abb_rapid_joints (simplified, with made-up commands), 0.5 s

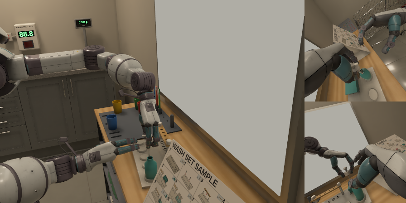R joints 56 81 -62 133 -49 -48 173, 642 -276 211, 71 63 -31, 70 -56 45, 73, tips 21 11 153, 34 105 154, 9 105 155. L joints 119 14 -96 81 103 -50 -16, 744 -218 190, -2 1 -100, -18 98 1, 27, tips 21 -33 153, 34 -80 154, 9 -79 155. Torso joints 435. Base. Camera 613 -1239 762, 14 92 -36, 98 -17 -5
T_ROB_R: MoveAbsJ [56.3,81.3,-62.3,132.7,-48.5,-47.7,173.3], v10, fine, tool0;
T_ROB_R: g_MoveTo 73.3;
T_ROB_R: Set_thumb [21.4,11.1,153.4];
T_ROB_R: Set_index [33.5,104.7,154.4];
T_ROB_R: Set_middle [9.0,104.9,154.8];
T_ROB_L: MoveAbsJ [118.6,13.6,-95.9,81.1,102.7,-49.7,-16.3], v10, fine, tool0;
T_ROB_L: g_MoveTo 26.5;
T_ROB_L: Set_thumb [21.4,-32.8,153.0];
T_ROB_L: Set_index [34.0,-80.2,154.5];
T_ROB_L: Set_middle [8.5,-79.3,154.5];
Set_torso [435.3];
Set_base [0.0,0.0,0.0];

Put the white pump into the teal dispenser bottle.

T_ROB_R: MoveAbsJ [35.1,76.0,-41.9,131.8,-47.4,-47.6,172.1], v200, fine, tool0;
T_ROB_R: g_MoveTo 73.7;
T_ROB_R: Set_thumb [21.7,10.5,153.6];
T_ROB_R: Set_index [33.4,104.7,154.6];
T_ROB_R: Set_middle [8.9,105.0,154.9];
T_ROB_L: MoveAbsJ [118.4,13.6,-96.0,81.0,102.7,-49.6,-16.4], v10, fine, tool0;
T_ROB_L: g_MoveTo 11.1;
T_ROB_L: Set_thumb [22.4,-45.9,150.0];
T_ROB_L: Set_index [33.0,-73.8,153.2];
T_ROB_L: Set_middle [8.6,-73.2,152.5];
Set_torso [436.5];
